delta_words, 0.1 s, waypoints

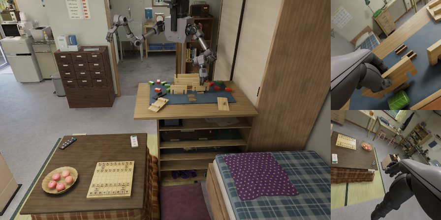R -538 523 2253, 0 100 0, -57 0 -82, 96, tips 15 -12 123, 26 105 124, 5 106 125, -16 106 122, -40 102 103. L 319 808 1768, 0 100 1, 0 -1 100, 7, tips 15 -37 124, 22 -59 125, 5 -59 125, -12 -41 58, -27 -37 55. Base. Camera 914, 0 52 85, 100 1 0

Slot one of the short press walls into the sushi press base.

R right 0 L left 14 up 65 away 10 tipnear 1 close 7t503478491i499512496m500510496r500500500l500500500 B500500500
